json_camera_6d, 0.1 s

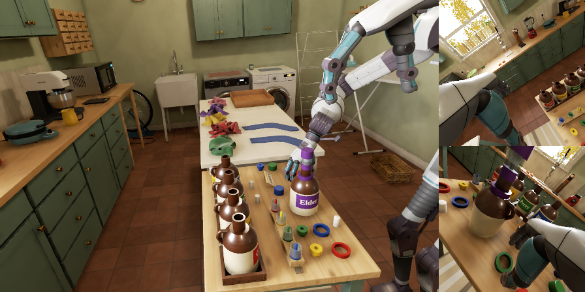R 365 138 1143, 9 90 43, -91 24 -33, 70, tips 22 12 153, 34 103 155, 9 103 154. L 258 -102 440, 8 90 43, 100 -9 2, 119, tips 22 14 152, 30 -130 154, 6 -130 154. Camera 664, -8 -90 -42
{"right": {"position": [0.365, 0.138, 1.143], "rotation": [0.396, 0.363, -0.843, -0.914, 0.242, -0.325], "gripper": 0.070, "thumb": [0.022, 0.012, 0.153], "index": [0.034, 0.103, 0.155], "middle": [0.009, 0.103, 0.154]}, "left": {"position": [0.258, -0.102, 0.440], "rotation": [-0.057, -0.424, 0.904, 0.995, -0.093, 0.020], "gripper": 0.119, "thumb": [0.022, 0.014, 0.152], "index": [0.030, -0.130, 0.154], "middle": [0.006, -0.130, 0.154]}}

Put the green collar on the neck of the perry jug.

{"right": {"position": [0.364, 0.142, 1.144], "rotation": [0.396, 0.363, -0.843, -0.914, 0.240, -0.327], "gripper": 0.070, "thumb": [0.022, 0.013, 0.153], "index": [0.034, 0.102, 0.155], "middle": [0.009, 0.102, 0.154]}, "left": {"position": [0.258, -0.102, 0.440], "rotation": [-0.057, -0.424, 0.904, 0.995, -0.093, 0.020], "gripper": 0.119, "thumb": [0.022, 0.014, 0.152], "index": [0.030, -0.130, 0.154], "middle": [0.006, -0.130, 0.154]}}
